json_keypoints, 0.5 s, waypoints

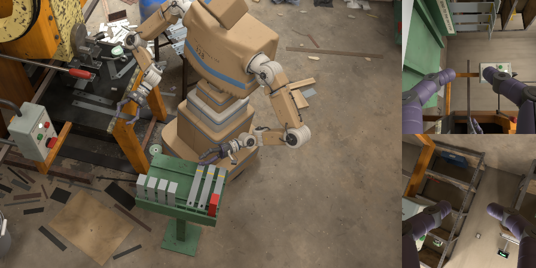R 533 -117 106, 90 12 -42, -28 90 -33, 42, tips 0 -30 146, 0 29 146. L 421 296 109, 96 -29 -2, 3 0 100, 32, tips 0 25 146, 0 -24 146. Base. Camera 1111 885 1655, -42 -37 -83, -71 70 5
{"right": {"points": [425.1, -132.3, 156.5, 541.7, -145.3, 116.4, 524.3, -89.3, 95.9], "thumb": [0.0, -29.5, 145.7], "index": [0.0, 29.2, 146.1]}, "left": {"points": [306.1, 331.2, 112.2, 421.4, 296.0, 135.3, 420.1, 295.9, 83.3], "thumb": [0.0, 24.5, 145.8], "index": [0.0, -24.0, 146.3]}, "base": [0.0, 0.0, 0.000]}

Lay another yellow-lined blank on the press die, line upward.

{"right": {"points": [425.9, -132.4, 156.3, 542.4, -145.5, 116.1, 525.1, -89.5, 95.6], "thumb": [0.0, -29.4, 145.7], "index": [0.0, 29.6, 146.1]}, "left": {"points": [277.8, 330.5, 90.9, 389.7, 287.2, 117.4, 389.8, 287.1, 65.2], "thumb": [0.0, 23.7, 145.9], "index": [0.0, -24.5, 146.2]}, "base": [-0.2, -0.3, 0.000]}
